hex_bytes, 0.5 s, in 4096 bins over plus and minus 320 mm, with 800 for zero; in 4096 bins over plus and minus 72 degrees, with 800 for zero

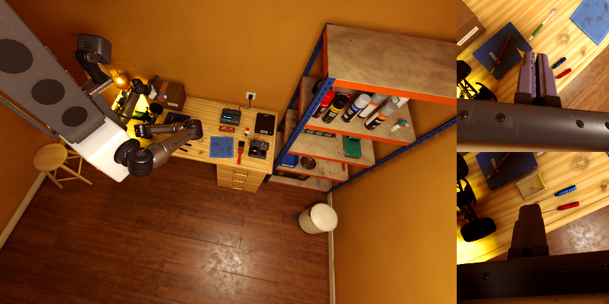R -425 1190 762, 34 71 61, 88 0 -48, 0. L -416 1111 966, 60 75 28, 47 -5 -88, 2. Base. Camera 2287, 3 90 44, 100 -3 0

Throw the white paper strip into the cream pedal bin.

800800800800800800FFC800800800800800800F569C246E649
